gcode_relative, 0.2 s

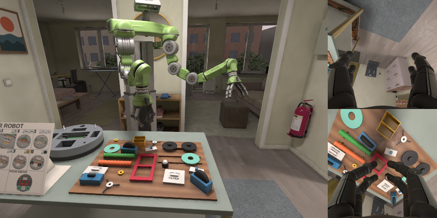R 520 -313 196, 0 0 -100, 0 100 0, 21, tips 18 -18 147, 18 18 146, -18 18 147, -18 -18 147. L 551 459 218, 41 -14 -90, 32 95 0, 126, tips 18 74 147, 18 -74 147, -18 -74 147, -18 74 147. Base. Camera 1175 -658 506, -77 55 -31, 59 81 -1

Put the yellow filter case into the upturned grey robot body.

T1 G91 G1 X-0.4 Y-0.8 Z-0.1 A0.0 B0.0 C0.0 S21.1
T2 G91 G1 X-0.3 Y-0.6 Z0.5
M100 (base) 0.3 0.4 0.0
